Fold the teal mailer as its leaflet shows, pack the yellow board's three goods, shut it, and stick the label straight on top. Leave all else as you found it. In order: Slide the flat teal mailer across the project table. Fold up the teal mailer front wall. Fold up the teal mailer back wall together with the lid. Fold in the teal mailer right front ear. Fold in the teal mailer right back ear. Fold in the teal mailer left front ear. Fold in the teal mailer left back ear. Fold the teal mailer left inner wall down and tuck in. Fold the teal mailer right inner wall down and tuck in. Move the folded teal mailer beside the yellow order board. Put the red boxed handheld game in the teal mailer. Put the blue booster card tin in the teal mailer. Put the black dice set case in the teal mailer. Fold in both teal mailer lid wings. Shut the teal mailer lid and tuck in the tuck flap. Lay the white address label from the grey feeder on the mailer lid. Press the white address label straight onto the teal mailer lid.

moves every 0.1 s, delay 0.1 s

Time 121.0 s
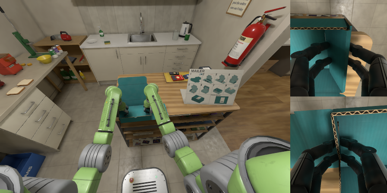C548 R514666362499600509400500491000t518494645i518508646m482508646r482494646e541620286 L460661352499599510400500491030t518521645i518475646m482479646r482521646e457613270 E494548

R500523496500500500500
R501520496503500500500
R501519495506500500500
R501519496505500500500 L500501501
hold
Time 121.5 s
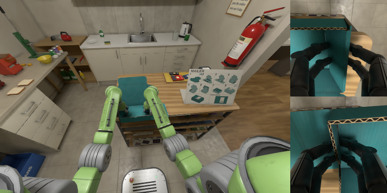C548 R513667362498599516400500491000t518493645i518507644m482508647r482494647e541623283 L460661353499599511400500491030t518521645i518475646m482479646r482521646e457613271 E494548

hold
hold
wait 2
L500500500
hold
hold
